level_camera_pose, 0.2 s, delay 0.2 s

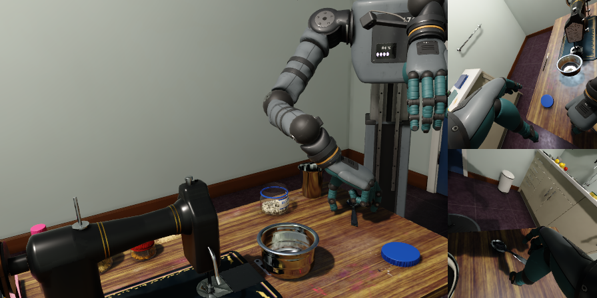R 262 426 816, 3 99 10, 97 0 -25, 48, tips 15 3 124, 16 88 123, 6 44 75, -10 40 66, -21 39 60. L 335 198 717, 0 100 0, 32 0 95, 96, tips 15 12 123, 21 -106 124, 4 -106 125, -13 -107 122, -28 -104 102. Camera 450, -2 31 95, 100 7 0
R565607454503599510597500475048t500500500i500500500m500500500r500500500l500500500 L584549429500600500532500595096t500500500i500500500m500500500r500500500l500500500

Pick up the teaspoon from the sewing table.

R565609454503599510597500475023t501518483i501482485m500499500
